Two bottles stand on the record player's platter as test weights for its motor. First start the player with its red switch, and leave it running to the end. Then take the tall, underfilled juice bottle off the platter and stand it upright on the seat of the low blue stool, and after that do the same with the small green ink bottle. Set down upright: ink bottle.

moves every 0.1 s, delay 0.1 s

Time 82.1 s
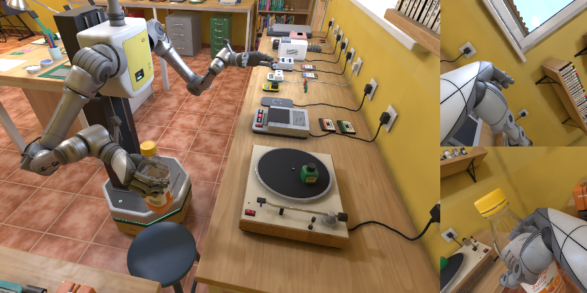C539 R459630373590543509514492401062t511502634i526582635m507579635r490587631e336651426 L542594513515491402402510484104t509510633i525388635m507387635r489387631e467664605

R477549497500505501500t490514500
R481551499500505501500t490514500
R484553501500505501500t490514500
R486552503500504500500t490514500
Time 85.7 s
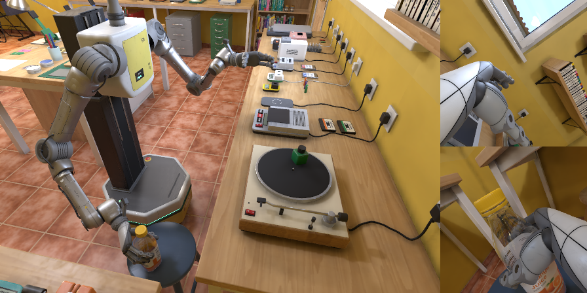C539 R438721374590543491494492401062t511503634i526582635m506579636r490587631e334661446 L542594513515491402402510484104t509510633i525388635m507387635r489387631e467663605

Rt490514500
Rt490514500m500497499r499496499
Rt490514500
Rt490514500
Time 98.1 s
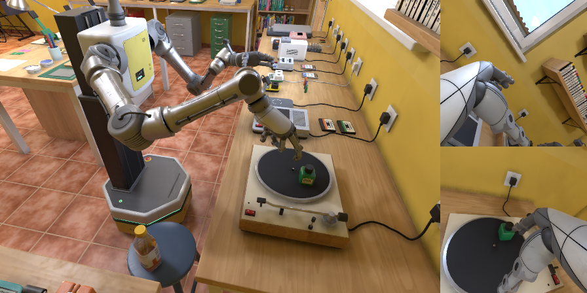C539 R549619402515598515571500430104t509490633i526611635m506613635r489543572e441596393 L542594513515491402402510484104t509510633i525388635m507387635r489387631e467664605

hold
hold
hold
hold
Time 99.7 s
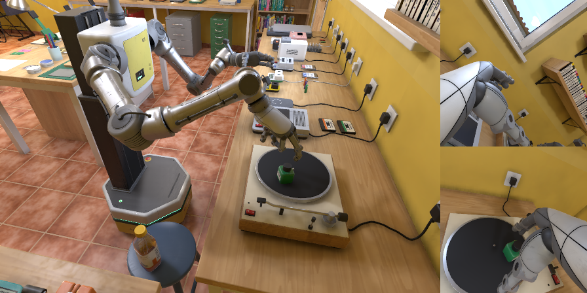C539 R549619402515598515571500430104t509490633i526611635m506613635r489543572e441596393 L542594513515491402402510484104t509510633i525388635m507387635r489387631e467664605

hold
hold
hold
hold
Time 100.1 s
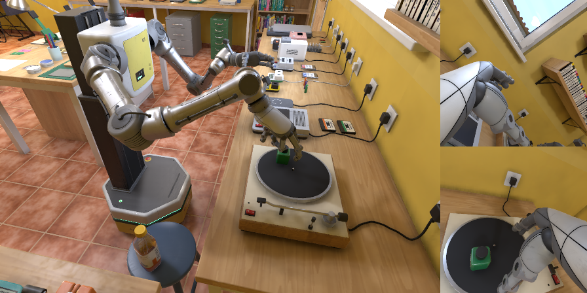C539 R549619402515598515571500430104t509490633i526611635m506613635r489543572e441596393 L542594513515491402402510484104t509510633i525388635m507387635r489387631e467664605

hold
hold
hold
hold
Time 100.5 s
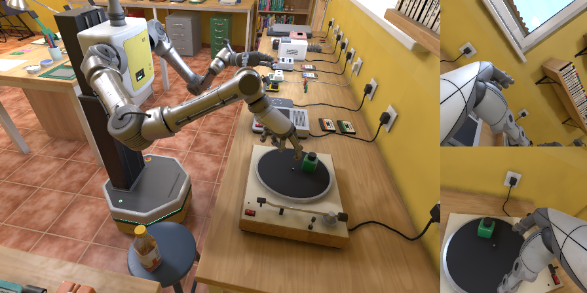C539 R549619402515598515571500430104t509490633i526611635m506613635r489543572e441596393 L542594513515491402402510484104t509510633i525388635m507387635r489387631e467664605

hold
hold
hold
hold
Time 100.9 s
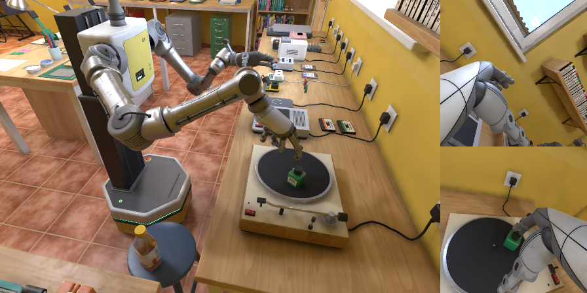C539 R549619402515598515571500430104t509490633i526611635m506613635r489543572e441596393 L542594513515491402402510484104t509510633i525388635m507387635r489387631e467664605

hold
hold
hold
hold
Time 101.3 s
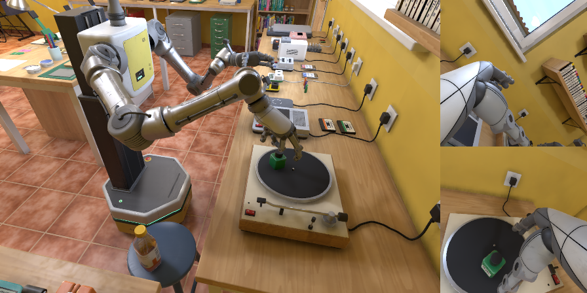C539 R549619402515598515571500430104t509490633i526611635m506613635r489543572e441596393 L542594513515491402402510484104t509510633i525388635m507387635r489387631e467664605

hold
hold
hold
hold
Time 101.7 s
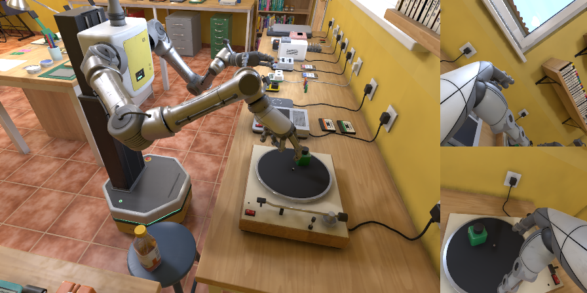C539 R549619402515598515571500430104t509490633i526611635m506613635r489543572e441596393 L542594513515491402402510484104t509510633i525388635m507387635r489387631e467664605

hold
hold
hold
hold
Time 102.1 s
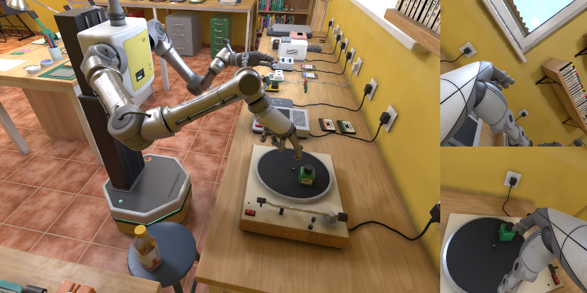C539 R549619402515598515571500430104t509490633i526611635m506613635r489543572e441596393 L542594513515491402402510484104t509510633i525388635m507387635r489387631e467664605

hold
hold
hold
hold
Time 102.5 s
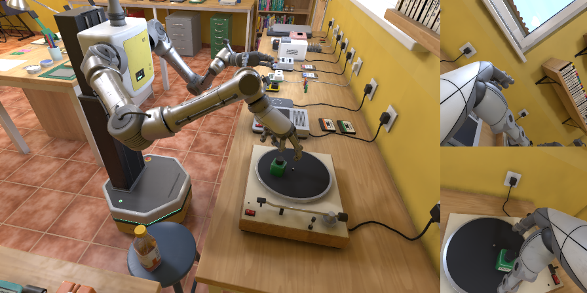C539 R549619402515598515571500430104t509490633i526611635m506613635r489543572e441596393 L542594513515491402402510484104t509510633i525388635m507387635r489387631e467664605

hold
hold
hold
hold
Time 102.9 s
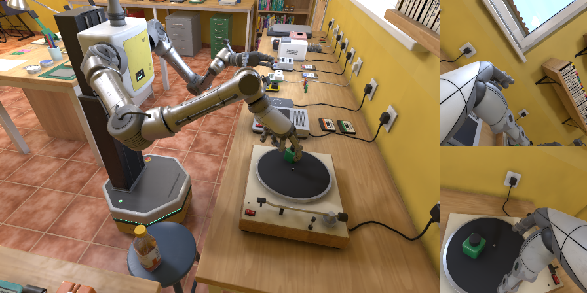C539 R549619402515598515571500430104t509490633i526611635m506613635r489543572e441596393 L542594513515491402402510484104t509510633i525388635m507387635r489387631e467664605

hold
hold
hold
hold
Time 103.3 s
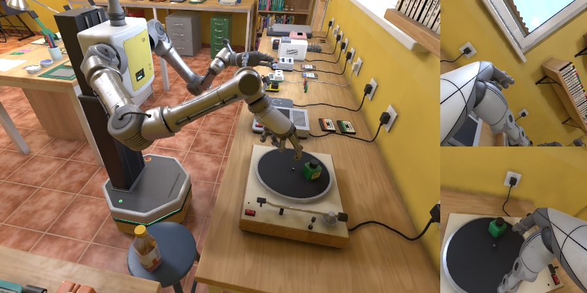C539 R549619402515598515571500430104t509490633i526611635m506613635r489543572e441596393 L542594513515491402402510484104t509510633i525388635m507387635r489387631e467664605

hold
hold
hold
hold
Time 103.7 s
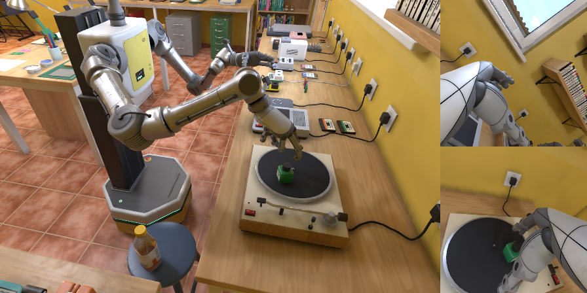C539 R549619402515598515571500430104t509490633i526611635m506613635r489543572e441596393 L542594513515491402402510484104t509510633i525388635m507387635r489387631e467664605

hold
hold
hold
hold
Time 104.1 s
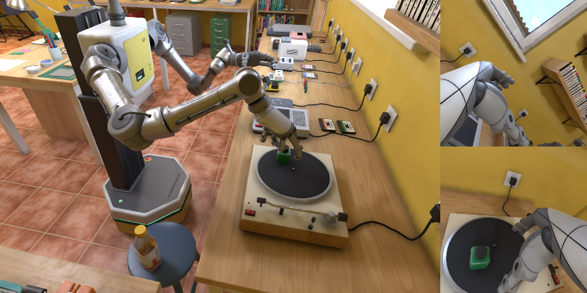C539 R549619402515598515571500430104t509490633i526611635m506613635r489543572e441596393 L542594513515491402402510484104t509510633i525388635m507387635r489387631e467664605

hold
hold
hold
hold
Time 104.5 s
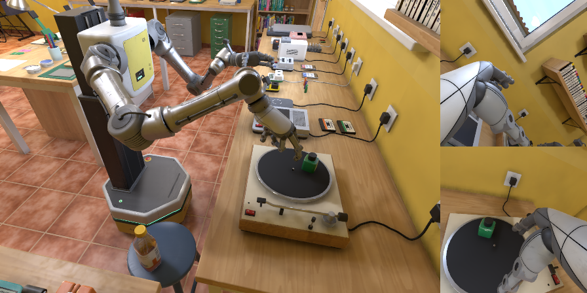C539 R549619402515598515571500430104t509490633i526611635m506613635r489543572e441596393 L542594513515491402402510484104t509510633i525388635m507387635r489387631e467664605

hold
hold
hold
hold
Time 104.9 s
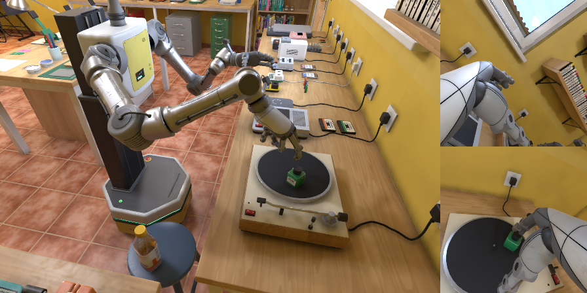C539 R549619402515598515571500430104t509490633i526611635m506613635r489543572e441596393 L542594513515491402402510484104t509510633i525388635m507387635r489387631e467664605

hold
hold
hold
hold
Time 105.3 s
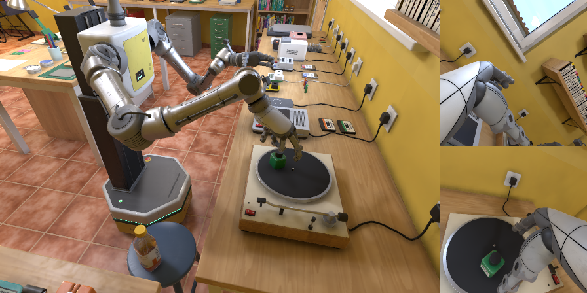C539 R549619402515598515571500430104t509490633i526611635m506613635r489543572e441596393 L542594513515491402402510484104t509510633i525388635m507387635r489387631e467664605

hold
hold
hold
hold
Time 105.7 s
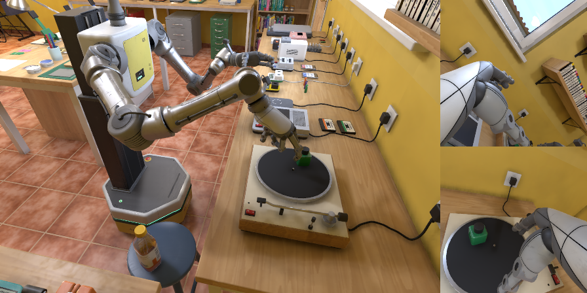C539 R549619402515598515571500430104t509490633i526611635m506613635r489543572e441596393 L542594513515491402402510484104t509510633i525388635m507387635r489387631e467664605

hold
hold
hold
hold
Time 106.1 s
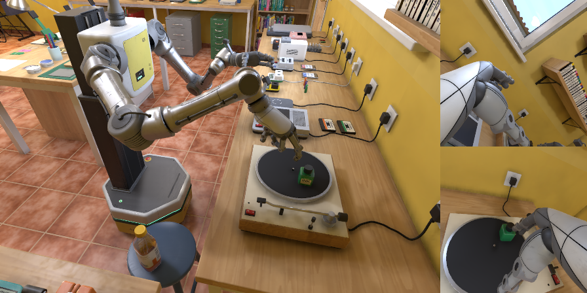C539 R549619402515598515571500430104t509490633i526611635m506613635r489543572e441596393 L542594513515491402402510484104t509510633i525388635m507387635r489387631e467664605

hold
hold
hold
hold
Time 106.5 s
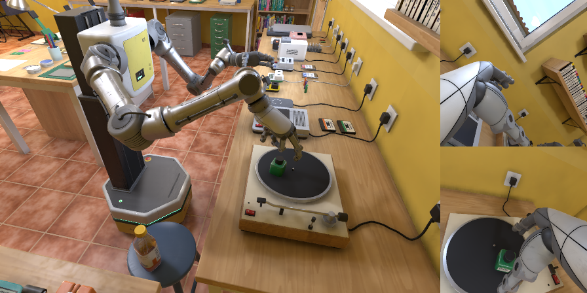C539 R549619402515598515571500430104t509490633i526611635m506613635r489543572e441596393 L542594513515491402402510484104t509510633i525388635m507387635r489387631e467664605

hold
hold
hold
hold
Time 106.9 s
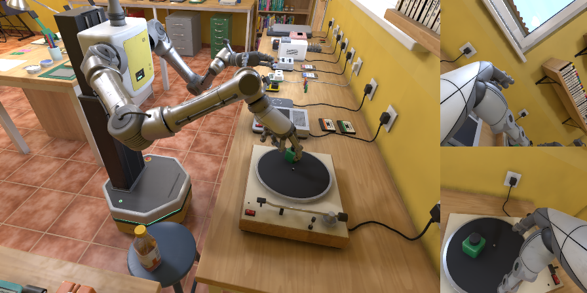C539 R549619402515598515571500430104t509490633i526611635m506613635r489543572e441596393 L542594513515491402402510484104t509510633i525388635m507387635r489387631e467664605

hold
hold
hold
hold
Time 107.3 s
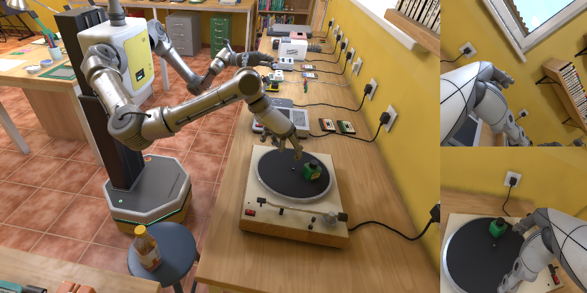C539 R549619402515598515571500430104t509490633i526611635m506613635r489543572e441596393 L542594513515491402402510484104t509510633i525388635m507387635r489387631e467664605

hold
hold
hold
hold
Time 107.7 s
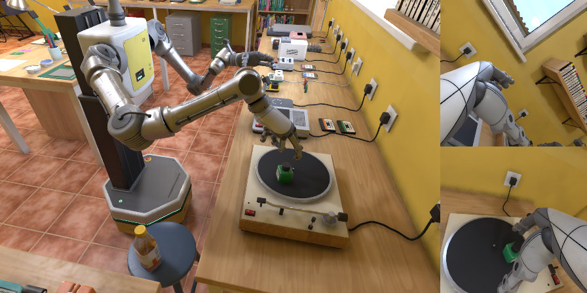C539 R549619402515598515571500430104t509490633i526611635m506613635r489543572e441596393 L542594513515491402402510484104t509510633i525388635m507387635r489387631e467664605

hold
hold
hold
hold
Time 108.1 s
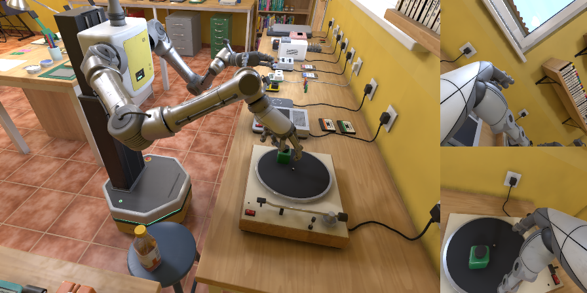C539 R549619402515598515571500430104t509490633i526611635m506613635r489543572e441596393 L542594513515491402402510484104t509510633i525388635m507387635r489387631e467664605

hold
hold
hold
hold
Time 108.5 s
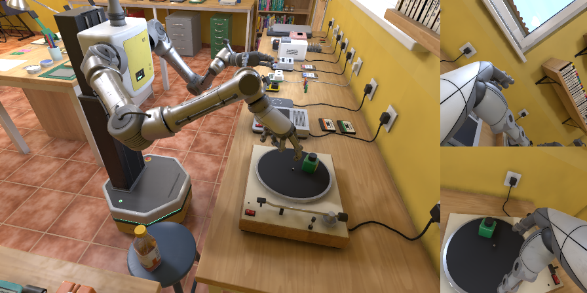C539 R549619402515598515571500430104t509490633i526611635m506613635r489543572e441596393 L542594513515491402402510484104t509510633i525388635m507387635r489387631e467664605

hold
hold
hold
hold
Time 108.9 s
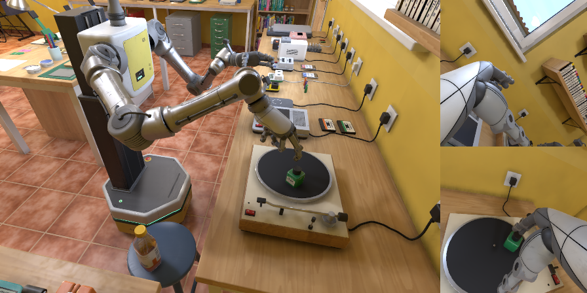C539 R549619402515598515571500430104t509490633i526611635m506613635r489543572e441596393 L542594513515491402402510484104t509510633i525388635m507387635r489387631e467664605

hold
hold
hold
hold
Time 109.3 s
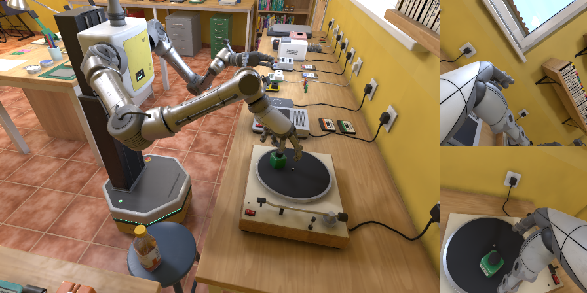C539 R549619402515598515571500430104t509490633i526611635m506613635r489543572e441596393 L542594513515491402402510484104t509510633i525388635m507387635r489387631e467664605

hold
hold
hold
hold
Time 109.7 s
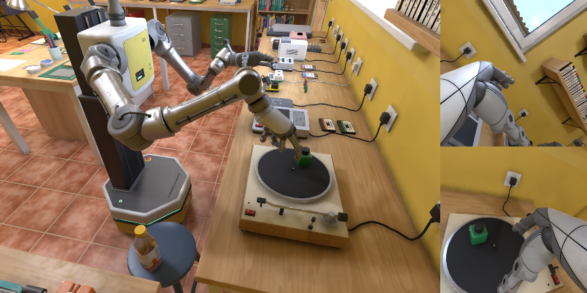C539 R549619402515598515571500430104t509490633i526611635m506613635r489543572e441596393 L542594513515491402402510484104t509510633i525388635m507387635r489387631e467664605

hold
hold
hold
hold
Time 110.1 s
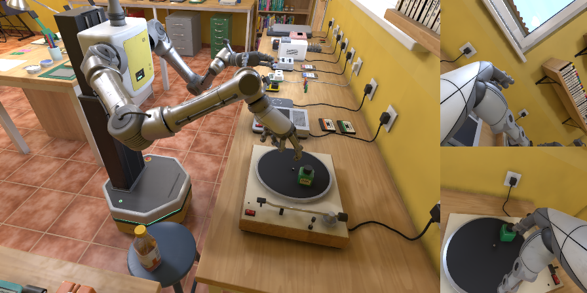C539 R549619402515598515571500430104t509490633i526611635m506613635r489543572e441596393 L542594513515491402402510484104t509510633i525388635m507387635r489387631e467664605

R499502511t501504501i500499500m500498500
R501507521t501508501i500496500m500494500
R518513533t502510501i500494500m500491500
R537516538t502511500i500495499m500490500
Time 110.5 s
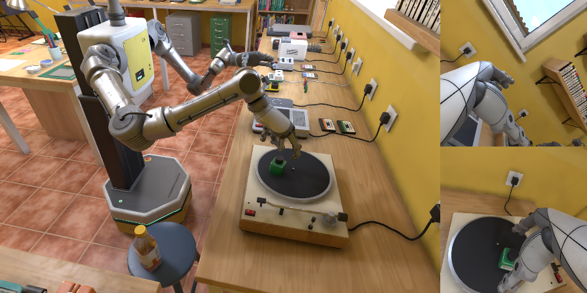C539 R550622407515598515571500429094t510496634i525604637m506609635r489543572e445597395 L542594513515491402402510484104t509510633i525388635m507387635r489387631e467664605

R553517524t502510500m501489500
R558515500t502509500i500495499m501489500e545500541
R548508472t502509500i500493499m500489500
R531502452t502510500i500490500m500490500
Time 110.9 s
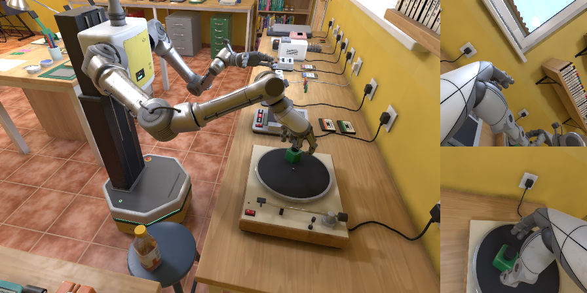C539 R574629410513598516571502430068t512510634i525597636m507593635r489543572e463596410 L542594513515491402402510484104t509510633i525388635m507387635r489387631e467664605

R503498441t502510500i500490500m500489500
R477498444t502509500i500489500m500489500
R454498459t501509500i500489500m500489500
R442498483t501509500i500489500m500489500e448519459
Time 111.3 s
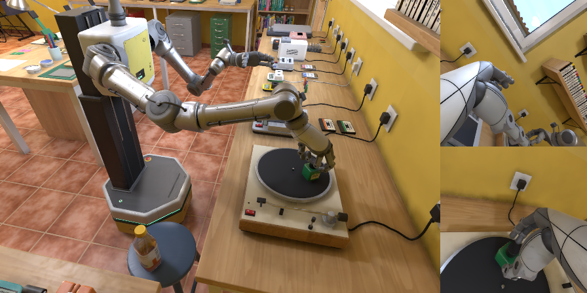C539 R571629390514598515571501430046t514521634i525585636m507581635r489543572e455595403 L542594513515491402402510484104t509510633i525388635m507387635r489387631e467664605

R442498514t501509500i500489500m500489500e452518467
R453498538t501509500i500489500m500489500e465512479
R477499556t501508500i500489500m500499500e493507497
R503499561t501503500i500494500e519505513
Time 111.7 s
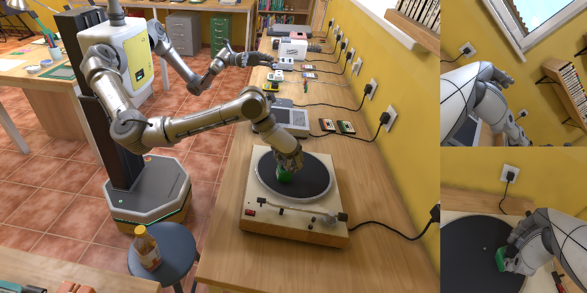C539 R549629401516598514571499429021t515532634i525570636m507568636r489543572e440601393 L542594513515491402402510484104t509510633i525388635m507387635r489387631e467664605

R531499552t500501499i500498499m500497499e541500528
R550498534t501508497i499496498m500492498r500500498e551496538
R557491506t501515495i499494497m499490497r500500497e550486540
R553484480t502518495i499493498m499491497r500500497e543477537
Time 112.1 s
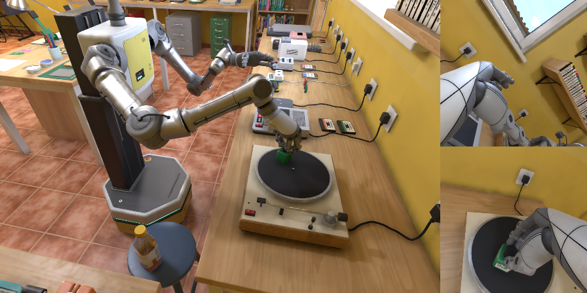C539 R567628414514598515571501430019t516532634i525568635m507567635r489543570e458599406 L542594513515491402402510484104t509510633i525388635m507387635r489387631e467664605

R528474456t501517495r500500497
R499468444t501516495r500500497
R468467449t501515495r500500497
R449471467t501515495m500491496r500500497
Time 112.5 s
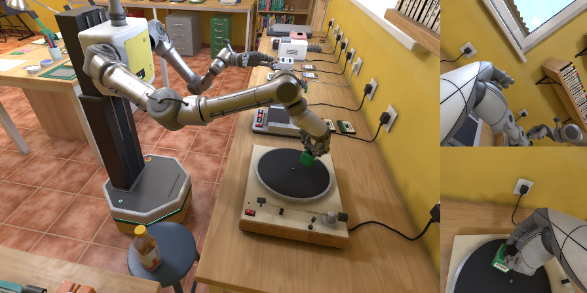C539 R572618397514598515571501430018t516533634i525568635m506568636r489543567e459589405 L542594513515491402402510484104t509510633i525388635m507387635r489387631e467664605

R449479490t501515496r500501497e462505468
R462484506t501515496r500501497e474506481
R480491511t501515496r500501497e489501492
R494495508t501515496r500501498e498499499
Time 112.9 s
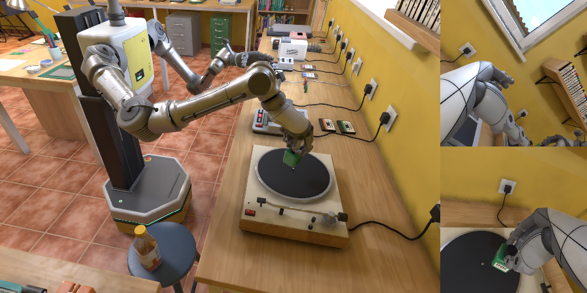C539 R554611393516598515571499430018t516533634i525568635m506567635r489544563e446591395 L542594513515491402402510484104t509510633i525388635m507387635r489387631e467664605

Rt501515495r500501498e505499503
Rt501515495r500502499
Rt501515495
R498497501t500515496
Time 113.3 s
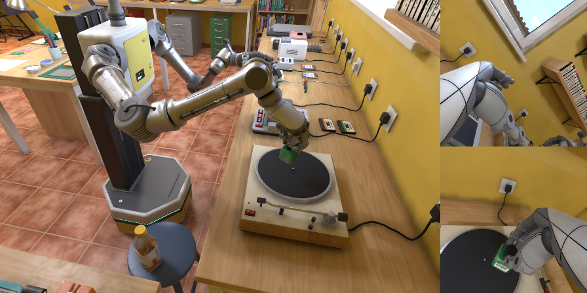C539 R554611394515598515571500430018t516533634i525568635m506567635r489546560e446591395 L542594513515491402402510484104t509510633i525388635m507387635r489387631e467664605

Rt500515496
Rt500515496
Rt500515495
Rt500515495
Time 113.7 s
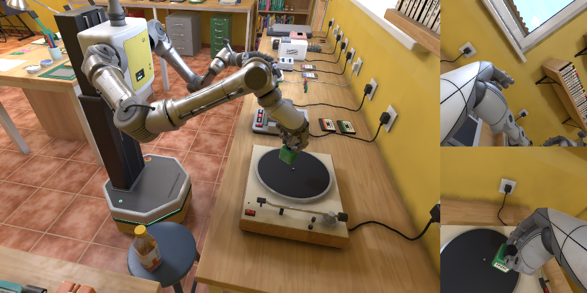C539 R554610394515598515571500430018t516533634i525568635m506567635r489547560e446591395 L542594513515491402402510484104t509510633i525388635m507387635r489387631e467664605

Rt500515495
Rt500515495
Rt500515495
Rt500515496
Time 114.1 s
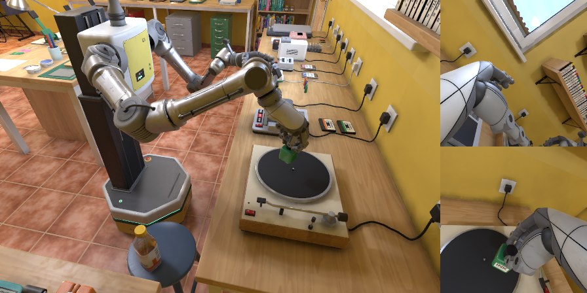C539 R554610394515598515571500430018t516533633i525568635m506567635r489547560e446591395 L542594513515491402402510484104t509510633i525388635m507387635r489387631e467664605

Rt500515496
Rt500515496
Rt500515495
Rt500515495
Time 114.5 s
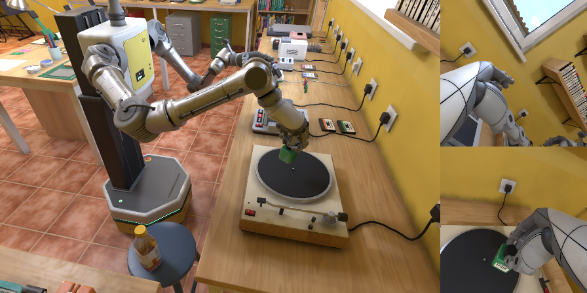C539 R554610394515598515571500430018t516533634i525568635m506567635r489547560e446591395 L542594513515491402402510484104t509510633i525388635m507387635r489387631e467664605

Rt500515495m500491496
Rt500515496
Rt500515496
Rt500515496
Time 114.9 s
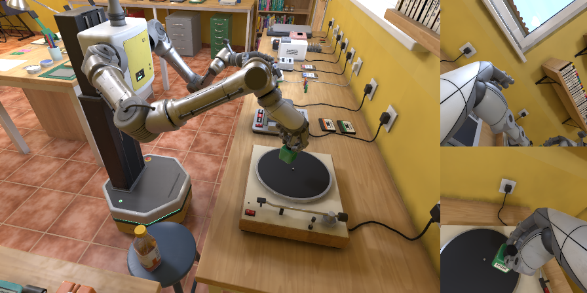C539 R554610394515598515571500430018t516533634i525568635m507567635r489547560e446591395 L542594513515491402402510484104t509510633i525388635m507387635r489387631e467664605

Rt500516495
Rt500516495
Rt500515495
Rt500515495
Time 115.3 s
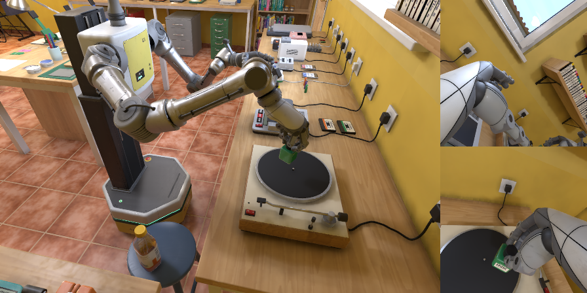C539 R554610394515598515571500430018t516533634i525567635m507567635r489547560e446591395 L542594513515491402402510484104t509510633i525388635m507387635r489387631e467664605

Rt500515495
Rt500515495
Rt500515496
Rt500515496
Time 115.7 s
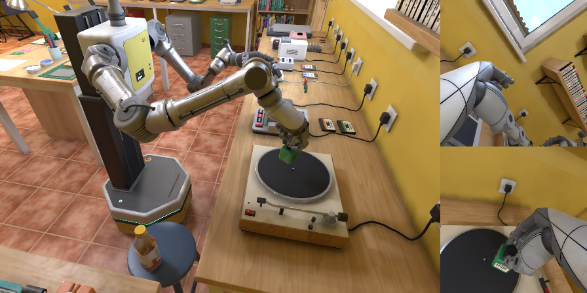C539 R554610394515598515571500430018t516533633i525567635m507567635r489547560e446591395 L542594513515491402402510484104t509510633i525388635m507387635r489387631e467664605

Rt500515496
Rt500515495
Rt500515495
Rt499515495
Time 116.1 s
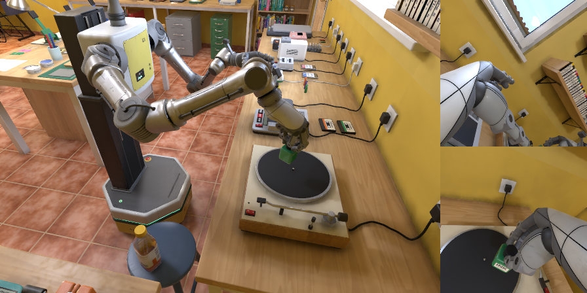C539 R554610394515598515571500430018t516533634i525567635m507567635r489547560e446591395 L542594513515491402402510484104t509510633i525388635m507387635r489387631e467664605

Rt499515496
Rt499515496
Rt499515496
Rt499516495
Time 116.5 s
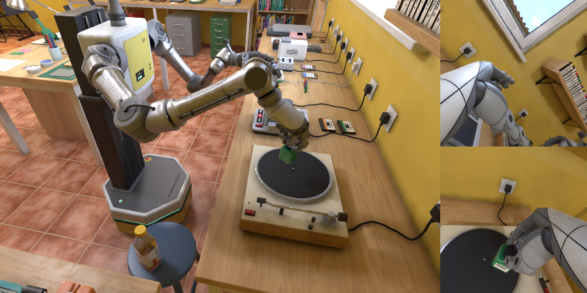C539 R554610394515598515571500430018t516533634i525567635m507567635r489547560e446591395 L542594513515491402402510484104t509510633i525388635m507387635r489387631e467664605

Rt499516495
Rt499515495
Rt499515495
Rt499515496
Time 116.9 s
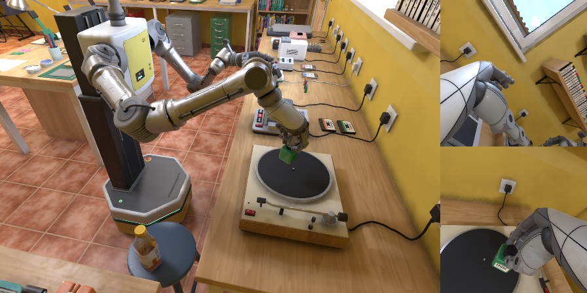C539 R554610394515598515571500430018t516533634i525567635m507567635r489547560e446591395 L542594513515491402402510484104t509510633i525388635m507387635r489387631e467664605

Rt499515496
Rt499515496
Rt499515495
Rt499515495
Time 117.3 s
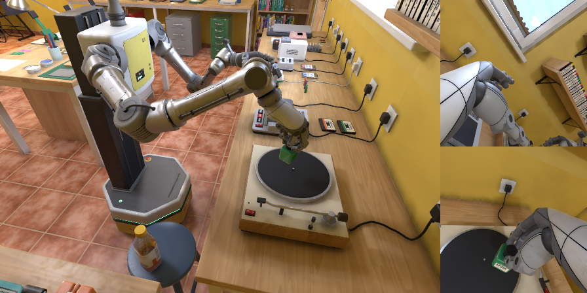C539 R554610394515598515571500430018t516533634i525567635m507567635r489547560e446591395 L542594513515491402402510484104t509510633i525388635m507387635r489387631e467664605

Rt499515495
Rt499515496
Rt499515496
Rt499515496
